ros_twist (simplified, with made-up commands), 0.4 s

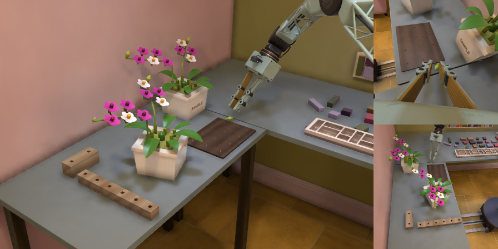R 901 -440 65, 26 56 -78, 91 -41 1, 24. Camera 65 1077 921, 51 -71 -49, -81 -59 1

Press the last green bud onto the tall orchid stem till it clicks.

twist: {linear: {x: 0.011, y: -0.003, z: -0.035}, angular: {x: 0.04, y: 0.02, z: 0.00}}
gripper: {position: 0.024}
